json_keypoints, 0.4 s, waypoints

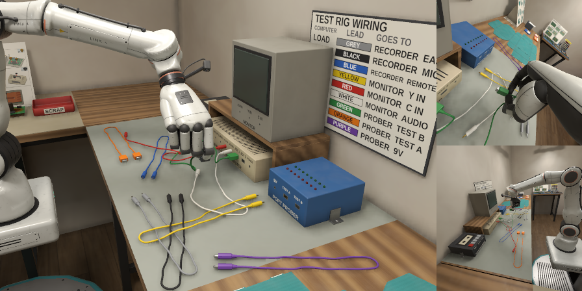R 544 -294 103, 6 2 -100, 1 -100 -1, 0, tips 25 54 155, 27 77 157, 10 64 89, -15 61 79, -31 60 72. Base. Camera 223 -1093 519, 39 83 -40, 90 -43 0
{"arm": {"points": [537.0, -295.9, 223.1, 543.8, -284.1, 103.5, 543.9, -304.1, 103.2], "thumb": [24.6, 54.4, 154.6], "index": [27.3, 76.6, 156.6], "middle": [9.5, 63.7, 89.2], "ring": [-14.7, 60.8, 79.2], "little": [-31.2, 59.6, 72.3]}, "base": [0.0, 0.0, 0.000]}

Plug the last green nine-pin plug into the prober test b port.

{"arm": {"points": [555.8, -437.0, 184.1, 565.9, -426.9, 64.5, 565.7, -446.9, 64.5], "thumb": [25.5, 61.3, 151.4], "index": [28.2, 69.6, 152.6], "middle": [9.5, 63.8, 89.2], "ring": [-15.1, 61.3, 78.6], "little": [-30.2, 59.1, 72.3]}, "base": [0.1, 0.0, 0.000]}
